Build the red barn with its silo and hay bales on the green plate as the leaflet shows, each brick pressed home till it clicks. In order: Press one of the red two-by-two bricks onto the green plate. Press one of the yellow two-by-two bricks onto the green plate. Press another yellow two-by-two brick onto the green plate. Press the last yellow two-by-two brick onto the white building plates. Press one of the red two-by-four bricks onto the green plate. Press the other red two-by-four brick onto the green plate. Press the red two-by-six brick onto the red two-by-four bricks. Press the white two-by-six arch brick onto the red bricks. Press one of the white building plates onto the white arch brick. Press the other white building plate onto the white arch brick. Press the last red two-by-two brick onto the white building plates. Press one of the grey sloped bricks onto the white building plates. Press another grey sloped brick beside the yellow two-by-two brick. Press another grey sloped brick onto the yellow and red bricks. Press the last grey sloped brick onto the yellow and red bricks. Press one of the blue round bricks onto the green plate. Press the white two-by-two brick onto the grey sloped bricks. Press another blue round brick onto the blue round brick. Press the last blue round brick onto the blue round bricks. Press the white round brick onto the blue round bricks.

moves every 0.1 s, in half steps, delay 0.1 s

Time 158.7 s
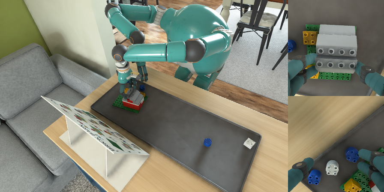C546 R485675459500600500531500405073t500454646i512545646m488544646e447607524 L467668422501600501457502410057t500537645i512463646m488463646e540606410

L502506499
hold
hold
L500512500
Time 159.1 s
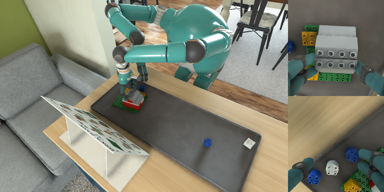C546 R485675459500600500531500405073t500454646i512545646m488544646e447607524 L467669422501600501457502410057t500537645i512463646m488463646e541606409

L500520500
L502528499
L502536499
L502538499
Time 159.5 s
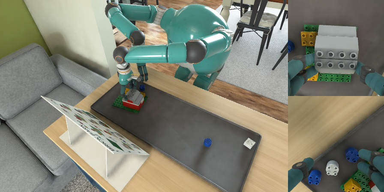C546 R485675459500600500531500405073t500454646i512545646m488544646e447607524 L467670422500600501457501410057t500537645i512463646m488463646e541607409

L502536499
hold
L499534498
L501526497
L502518499
L502516499
hold
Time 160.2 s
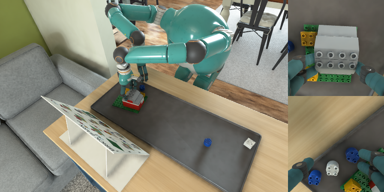C546 R485675459500600500531500405073t500454646i512545646m488544646e447607524 L467670422500600501457501410057t500537645i512463646m488463646e541607409

hold
Rt500508500i500495500m500495500 L499510498t500481496i500515498m500515498
Rt500510500 L499502498t500499500i500500501m500500501
Rt500505500i500495500m500495500 L500500500t500502500i500499500m500499500
Rt500505500i500495500m500495500 L502494499t500503500i500498500m500498500
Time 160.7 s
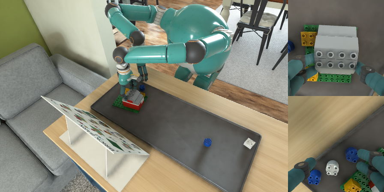C546 R485675459500600500531500405064t500460646i512542646m488541646e447607524 L467670422501600502457502410059t500537645i512462647m488462647e541607409

Ri500495500m500495500 L502474499t500503500i500497500m500497500
R500502500i500495500 L505454496t500506500i500495500m500495500
Rt500504499i500497500m500497500 L523460488500502500500i500495500
R498502496t500512498i500492499m500492499 L547478477500504500500i500497500
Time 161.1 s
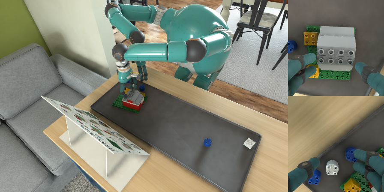C546 R485675459500600500531500405055t500464646i512536646m488536646e447607524 L468665421501600501457502410066t500542645i512458647m488459647e541605409

R495506478t500499500i500499500m500499500 L575490461500506500500i500499500
R490514461 L598494449500510500500t500500501
R488520455t500494501 L611496444500510500500
R489522461 L615498442501510497500e616496461
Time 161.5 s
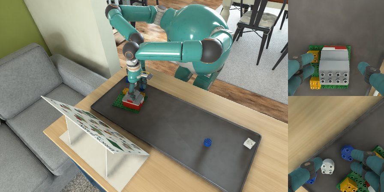C546 R483676455500600500531500405048t500467645i512533646m488533646e448608521 L482661413501600501453501412073t500545645i512456647m488456647e557602401

R492514480 L615496442501512497500
R497506493 L615496442500512500500
L616496441500510500500
L616498441499510498500
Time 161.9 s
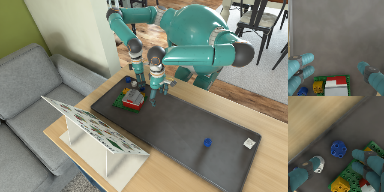C546 R482679450500600500531500405052t500465646i512534646m488534646e450611517 L507661400500600501445501416072t500545646i512456647m488456647e582603393

L615502442499510498500
L615504442499512498500
L615506442501512497500
L615510442500510500500
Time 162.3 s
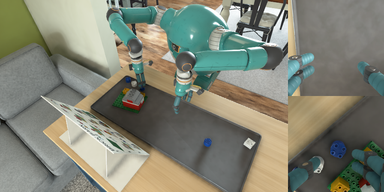C546 R482679450500600500531500405052t500465646i512534646m488534646e450611517 L532661387500600500439501421072t500545646i512456647m488456647e607608393

L616514440500510500500
L616516441499510498500
L615520442499512498500
L615524442500512500500e566524535
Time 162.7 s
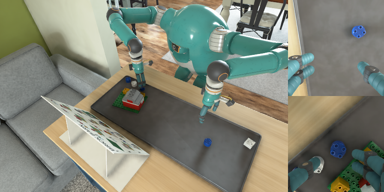C546 R482679450500600500531500405052t500465646i512534646m488534646e450611517 L557663374500600500433500426072t500545646i512456647m488456647e627613400

L614528440500510500500
L613530443500510500500
L608534447499510498500
L593536453499510498500
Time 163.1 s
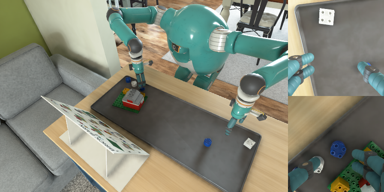C546 R482679450500600500531500405052t500465646i512534646m488534646e450611517 L582669361500600501427500432072t500545646i512456647m488456647e640617407

L568538466499508498500e519512516
L541538479
L518524491
L506508498
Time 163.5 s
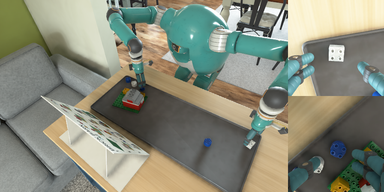C546 R482679450500600500531500405052t500465646i512534646m488534646e450611517 L597677353500600500424500436072t500545646i512456647m488456647e645619411

hold
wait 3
L498500501
hold
L498500501
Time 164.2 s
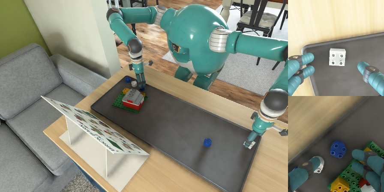C546 R482679450500600500531500405052t500465646i512534646m488534646e450611517 L598678352501600500424501436072t500545646i512456647m488456647e645619411

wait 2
R508508499500496500500t500504500i500496500m500496500 Lt500496500i500504500m500504500
R514516497498492501500t500508498i500494499m500494499 L500502500t500489500i500512500m500512500
R512520497t500503500i500497500m500497500 Lt500488500i500512500m500512500
R504522498500498500500t500510498i500493499m500493499 Lt500499500i500501500m500501500
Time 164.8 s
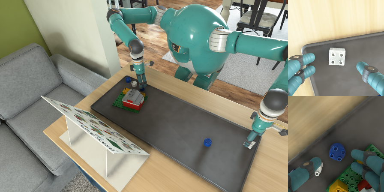C546 R483681449500600500534500406046t500468645i512531646m488531646e450612516 L597678353501600500424500436065t500541646i512459647m488459647e645619411

R500522500t500498501i500500501m500501501e502504495 Lt500490498i500507499m500507499
R498522501 Lt500496500i500504500m500504500
R500512500m500503501 Lt500489498i500509499m500508499
Lt500478493i500518496m500518496
